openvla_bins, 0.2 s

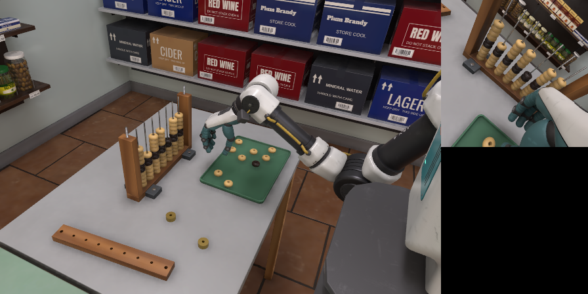R -9 6 968, -5 83 56, -95 -22 24, 32, tips 15 24 125, 21 70 126, 4 70 126, -12 70 122, -28 72 109. Base. Camera 650, 4 -82 -57

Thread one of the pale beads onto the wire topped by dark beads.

130 149 141 127 133 132 85 128 128 128 128 128 128 128 128 128 128 128 128 128 128 128 128 128 128
